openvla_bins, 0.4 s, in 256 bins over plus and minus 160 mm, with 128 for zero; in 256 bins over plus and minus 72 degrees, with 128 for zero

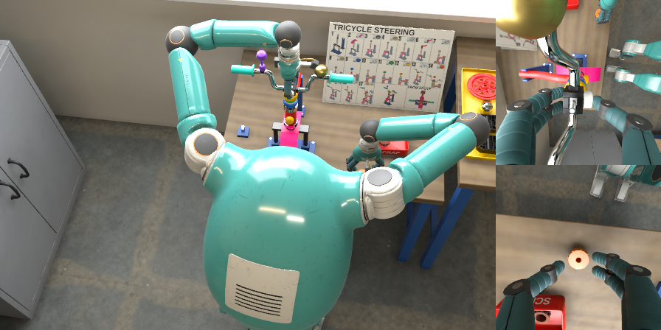R 389 18 1911, 7 52 85, -100 2 6, 40, tips 0 -29 145, 12 28 146, -12 28 146. L 129 -233 1718, 9 50 86, -17 86 -48, 37, tips 0 27 144, 12 -27 146, -12 -27 146. Base. Camera 1704, -7 -52 -85

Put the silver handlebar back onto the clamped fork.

129 137 142 128 128 128 67 128 131 128 128 124 128 128 124 128 128 128 128 128 128 128 97 128 138 130 128 119 129 128 118 129 128 128 128
